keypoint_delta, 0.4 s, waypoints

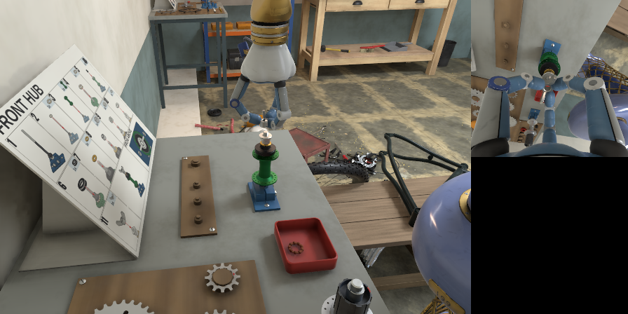R 54 281 567, 1 100 0, 100 -1 -7, 13, tips 0 -17 132, 11 5 132, -13 7 132. Base. Camera 451, -1 53 85, 100 1 0

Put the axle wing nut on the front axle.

R500504500513500498488501499t500514490i479489482m519489483 B500500500
